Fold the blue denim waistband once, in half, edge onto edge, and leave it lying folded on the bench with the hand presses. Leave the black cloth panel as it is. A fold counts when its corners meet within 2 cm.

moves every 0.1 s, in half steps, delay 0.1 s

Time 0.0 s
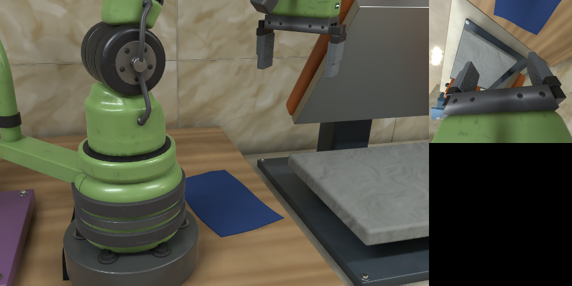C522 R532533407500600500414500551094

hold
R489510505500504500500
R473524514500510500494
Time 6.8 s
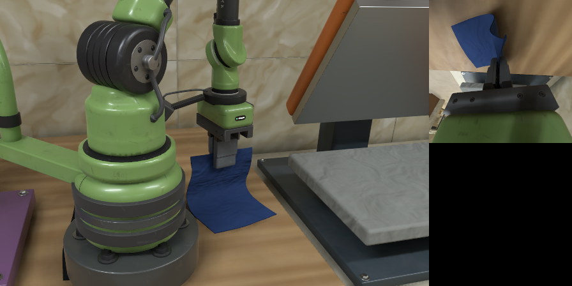C522 R506575410500600500452500588003

R526546448498506501500
R517554464
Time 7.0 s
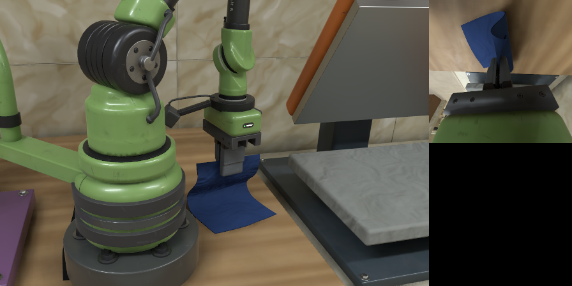C522 R509576405500600501453499588003

R508552479
R503544492499502498500
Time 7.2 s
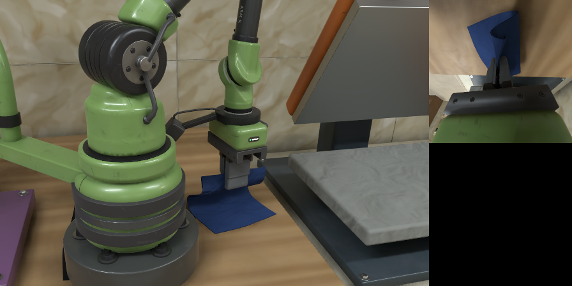C522 R510580401499600500454500589003

R499534498
hold
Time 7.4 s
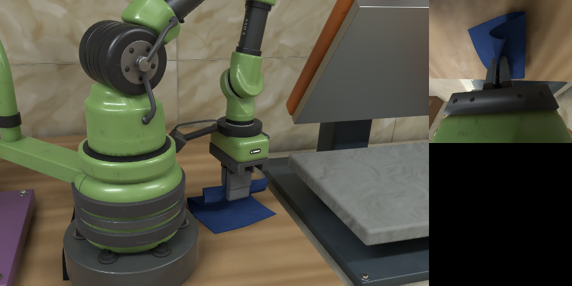C522 R511584400500600500455500589003

R500510500500502500500
hold
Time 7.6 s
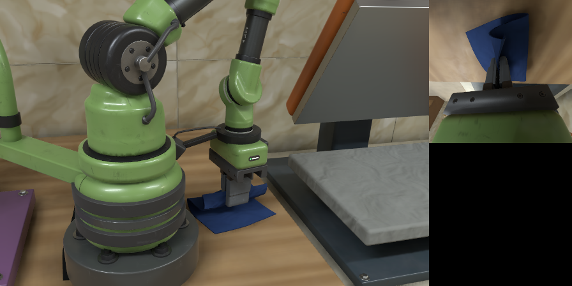C522 R511586400500600500455500589003

hold
R500500500
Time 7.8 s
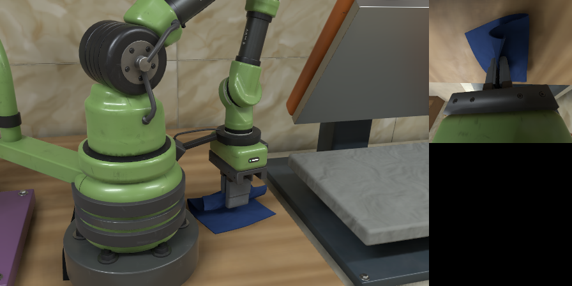C522 R511587400500600500455500590003

hold
R500500500500500500540
R500500500500500500540
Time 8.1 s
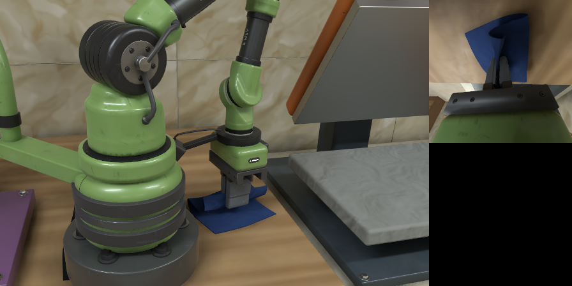C522 R511587400500600500456500590003

R500500500500500500540
R500500500500500500530
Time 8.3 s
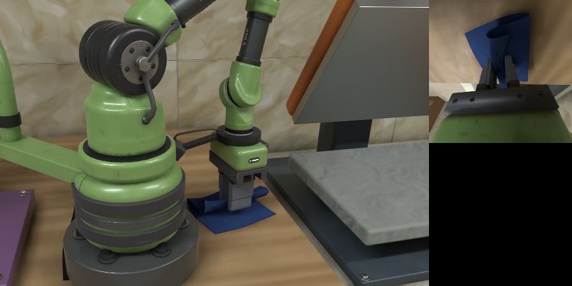C522 R511587400500600500456500590030

hold
hold
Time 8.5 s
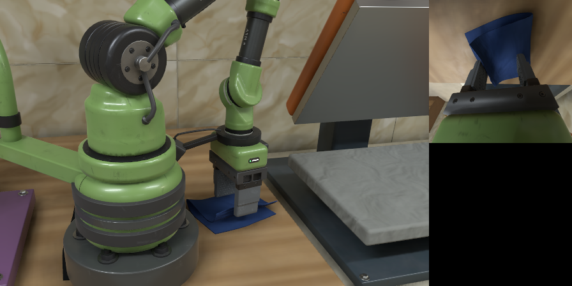C522 R511587400500600500456500590060

R500492500500500500516
R500480500
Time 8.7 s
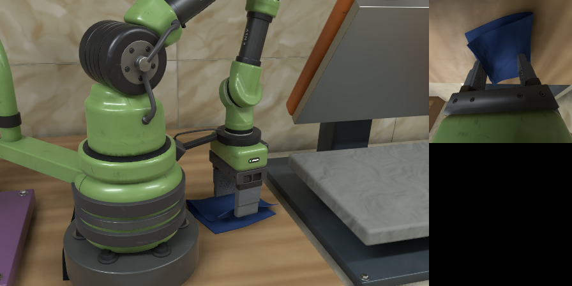C522 R511587400500600500456500590060

R501458502500500500514
R504436505
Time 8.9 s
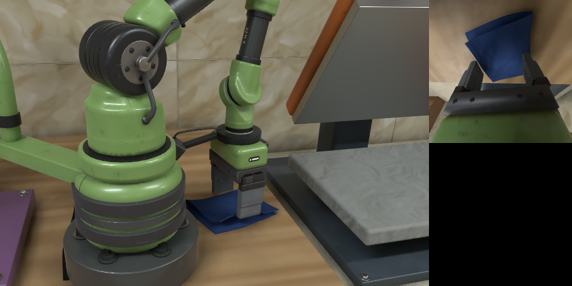C522 R511586400500600500456500590076

R508422508500500500503
R514418512
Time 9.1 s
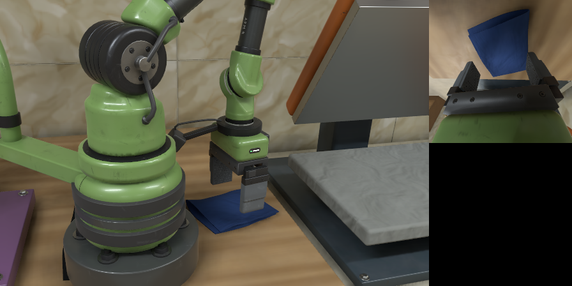C522 R511582400500600500456500590090

R514434512
R510458509
